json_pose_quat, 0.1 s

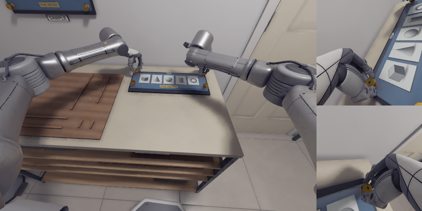R 824 -174 49, 0 1 -100, 71 -71 0, 17, tips 16 33 134, 26 67 136, 7 66 135, -11 45 62. L 804 212 48, -1 1 -100, -83 55 1, 17, tips 16 -35 134, 26 -67 135, 7 -69 135, -11 -46 61. Base. Camera 135 9 508, 66 7 -75, 11 -99 0
{"right": {"position": [0.824, -0.174, 0.049], "rotation": [0.003, -0.923, -0.384, -0.003], "gripper": 0.017, "thumb": [0.016, 0.033, 0.134], "index": [0.026, 0.067, 0.136], "middle": [0.007, 0.066, 0.135], "ring": [-0.011, 0.045, 0.062]}, "left": {"position": [0.804, 0.212, 0.048], "rotation": [0.001, 0.472, -0.881, -0.007], "gripper": 0.017, "thumb": [0.016, -0.035, 0.134], "index": [0.026, -0.067, 0.135], "middle": [0.007, -0.069, 0.135], "ring": [-0.011, -0.046, 0.061]}, "base": [0.000, 0.000, 0.000]}

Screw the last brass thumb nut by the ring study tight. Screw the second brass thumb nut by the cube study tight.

{"right": {"position": [0.825, -0.171, 0.049], "rotation": [-0.002, -0.975, -0.222, -0.002], "gripper": 0.003, "thumb": [0.016, 0.036, 0.134], "index": [0.025, 0.065, 0.135], "middle": [0.006, 0.064, 0.135]}, "left": {"position": [0.806, 0.212, 0.049], "rotation": [0.004, 0.314, -0.949, 0.000], "gripper": 0.003, "thumb": [0.016, -0.037, 0.133], "index": [0.025, -0.065, 0.134], "middle": [0.007, -0.067, 0.135]}}
